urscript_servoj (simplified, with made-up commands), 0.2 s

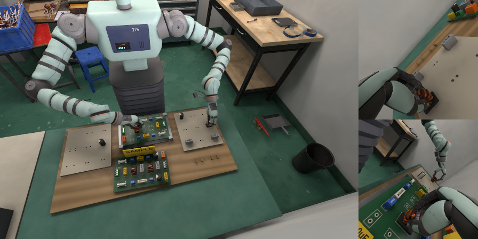R joints 51 45 -60 102 107 -57 -26, 404 -39 63, -1 15 -99, -3 99 15, 12, tips 13 26 104, 20 51 105, 6 51 105. L joints 10 68 -28 118 41 -58 70, 444 343 49, 15 -1 -99, -99 0 -15, 13, tips 13 -28 104, 20 -54 105, 6 -53 105. Torso joints 312. Base. Camera 897 32 757, -57 17 -80, 23 97 5
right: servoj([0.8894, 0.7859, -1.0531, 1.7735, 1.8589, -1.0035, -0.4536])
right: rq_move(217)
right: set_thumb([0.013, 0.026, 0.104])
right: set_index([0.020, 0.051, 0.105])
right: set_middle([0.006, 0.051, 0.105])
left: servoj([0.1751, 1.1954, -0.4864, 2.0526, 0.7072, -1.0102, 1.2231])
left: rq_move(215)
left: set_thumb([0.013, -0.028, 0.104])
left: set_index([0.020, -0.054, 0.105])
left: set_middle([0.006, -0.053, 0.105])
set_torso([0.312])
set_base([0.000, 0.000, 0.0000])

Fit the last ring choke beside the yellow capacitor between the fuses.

right: servoj([0.8896, 0.7865, -1.0530, 1.7746, 1.8587, -1.0035, -0.4528])
right: rq_move(255)
right: set_thumb([0.015, 0.037, 0.101])
right: set_index([0.020, 0.046, 0.104])
right: set_middle([0.005, 0.047, 0.103])
left: servoj([0.1851, 1.2236, -0.4790, 2.0752, 0.7376, -1.0261, 1.2364])
left: rq_move(255)
left: set_thumb([0.013, -0.036, 0.102])
left: set_index([0.019, -0.050, 0.104])
left: set_middle([0.005, -0.048, 0.104])
set_base([0.000, 0.000, -0.0001])
